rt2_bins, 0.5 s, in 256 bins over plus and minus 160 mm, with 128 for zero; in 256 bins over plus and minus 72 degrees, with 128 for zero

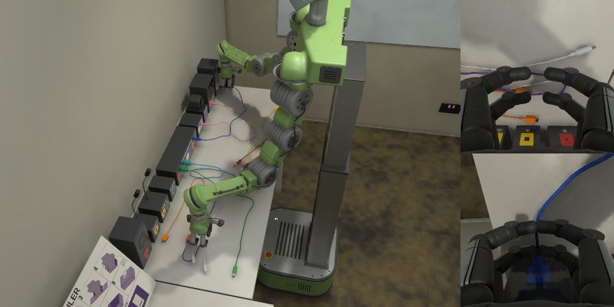R 504 -519 886, -7 0 -100, 1 100 0, 0, tips 18 -6 131, 18 6 131, -18 8 130, -18 -8 130. L 349 525 925, 0 0 -100, 0 100 0, 14, tips 19 15 130, 18 -15 130, -18 -16 130, -18 15 130. Base. Camera -20 1357 2249, 20 -69 -70, -97 -24 -4

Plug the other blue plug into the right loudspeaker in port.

0 130 128 128 128 128 128 255 128 128 128 128 128 128 128 128 128 128 128 128 128 128 128 128 128 128 226 128 128 128 128 128 128 128 128 128 128 128 128 128 128 128
